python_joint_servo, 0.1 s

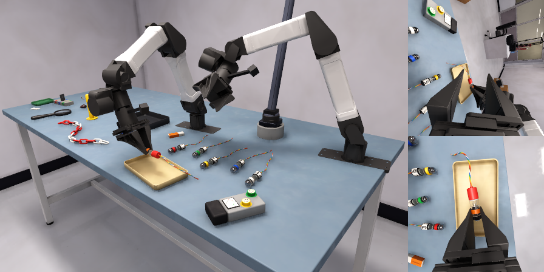R joints -2 22 97 59 66 95, 438 -206 869, 5 40 -91, 99 -11 0, 18. L joints 75 22 85 50 150 -56, 326 -41 1008, 88 4 -46, 42 -48 77, 50. Camera 987 403 1229, -75 -54 -37, -57 82 -5
right.servo_j([-0.040, 0.392, 1.693, 1.025, 1.155, 1.652])
right.gripper.move(0.018)
left.servo_j([1.302, 0.384, 1.482, 0.871, 2.612, -0.984])
left.gripper.move(0.050)

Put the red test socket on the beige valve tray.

right.servo_j([-0.040, 0.392, 1.696, 1.022, 1.157, 1.646])
right.gripper.move(0.014)
